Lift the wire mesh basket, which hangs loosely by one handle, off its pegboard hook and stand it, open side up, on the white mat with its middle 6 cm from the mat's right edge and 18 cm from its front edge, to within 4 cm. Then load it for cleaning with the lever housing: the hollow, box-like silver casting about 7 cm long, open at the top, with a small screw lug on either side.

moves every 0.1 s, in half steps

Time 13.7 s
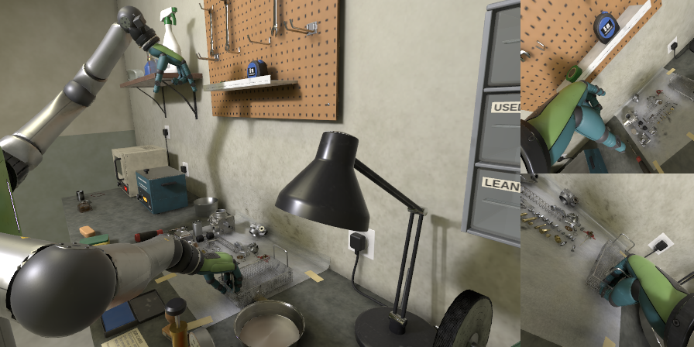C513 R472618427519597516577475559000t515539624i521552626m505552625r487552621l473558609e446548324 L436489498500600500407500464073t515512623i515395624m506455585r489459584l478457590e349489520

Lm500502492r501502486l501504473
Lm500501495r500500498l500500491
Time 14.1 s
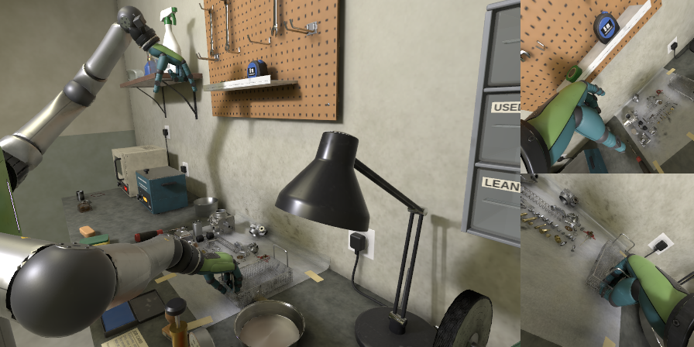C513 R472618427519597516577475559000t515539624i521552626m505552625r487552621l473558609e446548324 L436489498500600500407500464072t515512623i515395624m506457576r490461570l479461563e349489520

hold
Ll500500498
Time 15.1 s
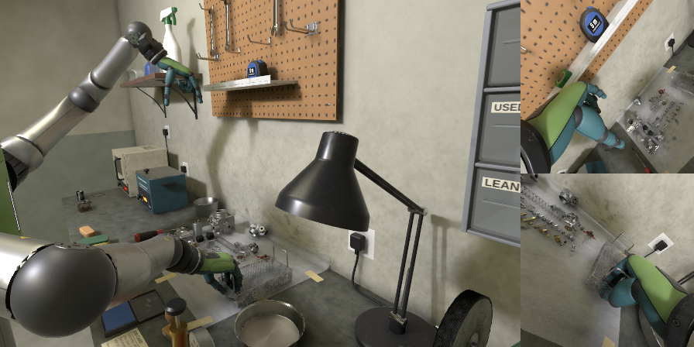C513 R472618427518597516577476559000t516537624i521553626m505552626r487553621l473559609e446548323 L441498499502600506404503473063t515507624i515403626m506456575r490460566l478461560e350495524

Rt500498500i500503500m500503500r500503500l500503500 L550596515516526494500t500491502i500508501m500500499r500500499l500500499e505544524
R500496500t500494500i500510500m500508500r500507500l500505500 L551594513515526495500t500499500i500501500r499500500l501500500e509544521
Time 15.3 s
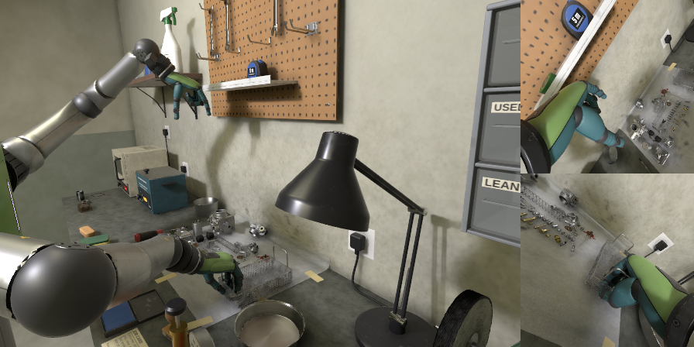C513 R472618427519597516577475559003t515536624i521554626m505554626r487555621l473561609e446548323 L448511501506599512401508485059t515504625i515405626m506456574r490460566l478461560e351500526

R500488500t500489500i500513499m500512500r500512500l500508500 L551598513516526494500t500496501i500503501r499500500e511546520
R500468500t500485500i500516500m500516500l499513500 L550598515516524494500t500487501i500512501m500500498r500500498l500499498e512548518
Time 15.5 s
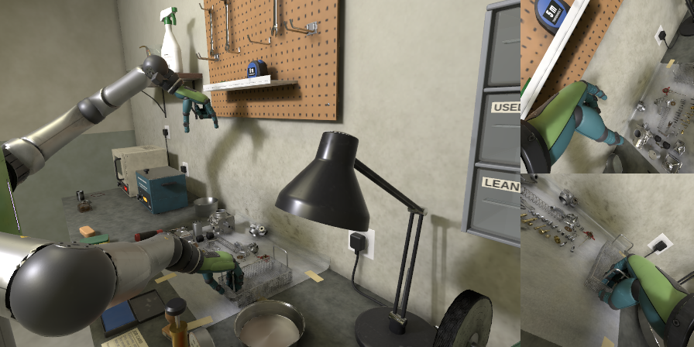C513 R472617427519597516577475559010t515533624i521559626m505558625r487559621l473563609e446547323 L452519502508598516401509493056t515502625i515407626m506456574r490460566l479461560e352505528

R500448500t500484500i500515500m500517500r501512500l499516500 L548598514516526494500t500501499i500498499m500500501r501500500l500499500e513548514
R500432500t500490500r500512500l500511500 L551598513516526494500t500496500i500505500m500500499r500500499l500500499e515546511
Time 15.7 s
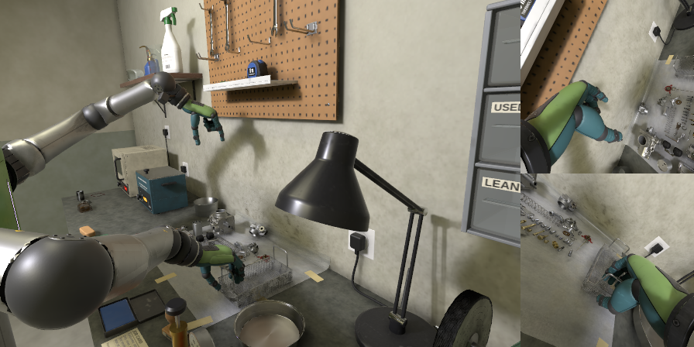C513 R472613427519597516577475559030t515524624i521569625m504568625r487566621l472572609e446544322 L458530504512597521401512503046t515496626i515413627m506456573r490460565l479461559e354510530

R501426498 L550596515516526494500t500508498i500490498m500500501r500500502l500501501e518544510
R500424494 L550598515516526494500i500494499r500500501e519546506
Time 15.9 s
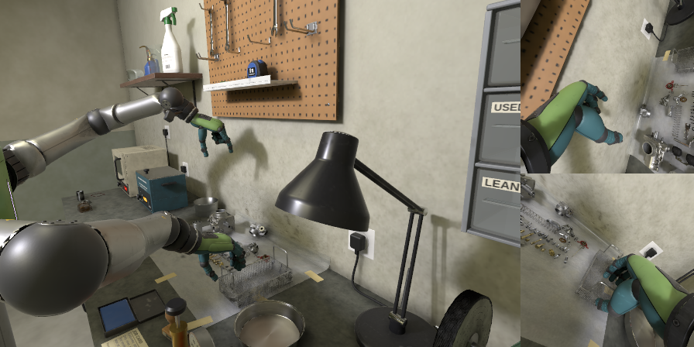C513 R472603427519597516577475559044t515517624i521576626m504577625r487576621l472580609e445539321 L465544506518595527402513517050t515498625i515411626m506456573r490460565l478461559e356515531

R501430483 L548596514516524494500e520546504
R503438458 L549596512516526494500e523546501
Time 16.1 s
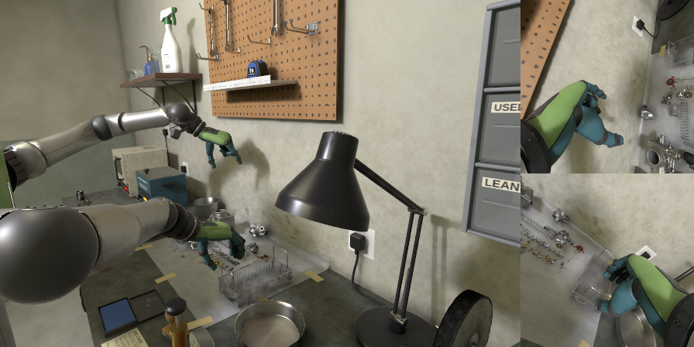C513 R472597426519597516577475559045t515516624i521576626m504577625r487577621l473580609e444534319 L470552508521593530404514524057t515502624i515405625m506456574r490460566l478461559e358520531

R506446433 L548596514516526494500e525546497
R508450414 L550600515516526494500e528546495
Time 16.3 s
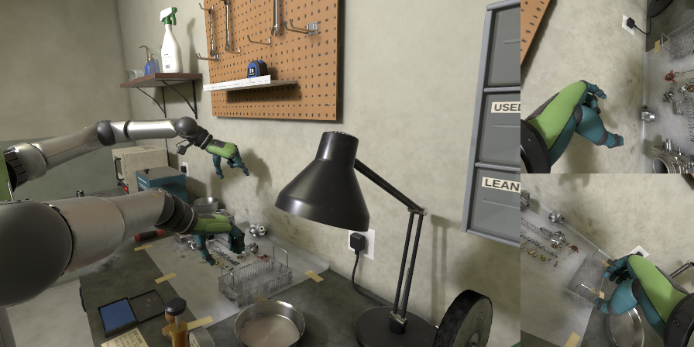C513 R473591421519597516577475559045t515516624i521576626m504577625r487577621l473580609e441531311 L475562509526591533407514534058t515503624i515404625m506456574r490460566l478461559e361525531

R507454405 L550598515516526494500e532548492
R506456403 L548598516513522495500e533548488
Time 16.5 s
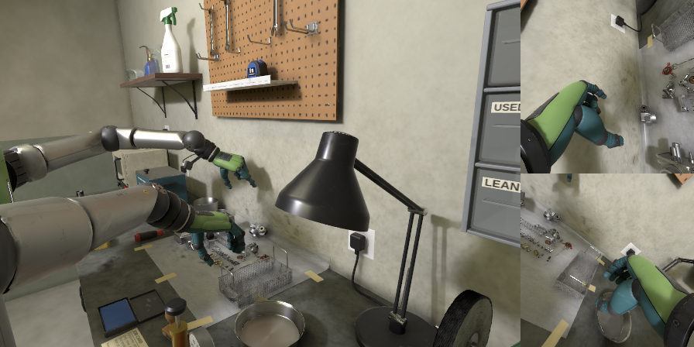C513 R474584408519597516577475559045t515516624i521576626m504577625r487577621l473580609e435529301 L482576511533587536413514547058t515503624i515404625m506456574r490460566l478461559e365530530

R508456404 L545594517511518494500
R508456404 L540586519508512497500
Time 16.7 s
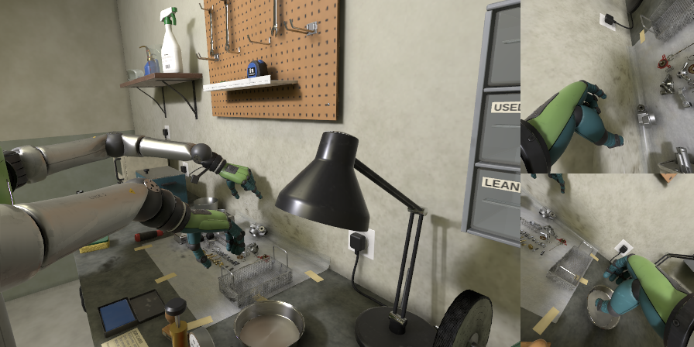C513 R474580400519597516577475559045t515516624i521576626m504577625r487577621l473580609e427529291 L486583513536586537416513552058t515503624i515404625m506456574r490460566l478461559e369536528

R507458405 L532576518504506500500
R508456404 L522556514
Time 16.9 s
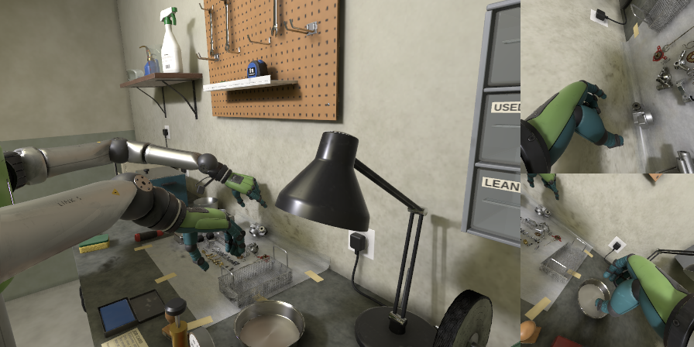C513 R475574387519597516577475559045t515516624i521576626m504577625r487577621l473580609e419531283 L491594515538584538418512556058t515503624i515404625m506456574r490460566l478461559e372540526

R508456404 L515536511
R507458405
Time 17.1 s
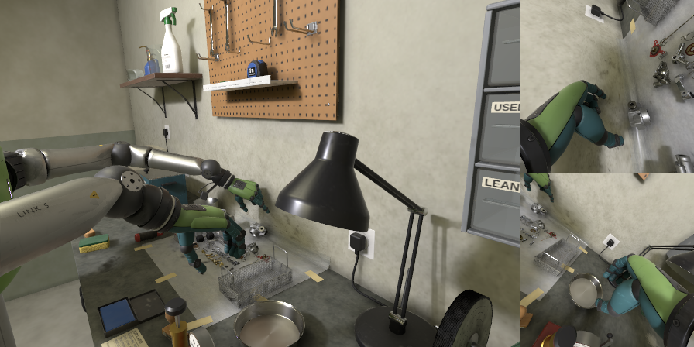C513 R476569376519597516577475559045t515516624i521576626m504577625r487577621l473580609e411534277 L493599517538584538418512556058t515503624i515404625m506456574r490460566l478461559e374543525

R508462414 L502504501
R507470438
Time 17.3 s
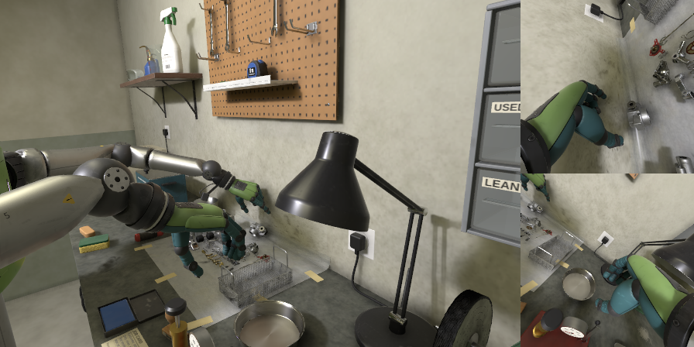C513 R477566369519597517577475559045t515516624i521576626m504577625r487577621l473580609e404536272 L494599516539584538418512556058t515503624i515404625m506456574r490460566l478461559e374544525

R504482460
R501492481500500500500
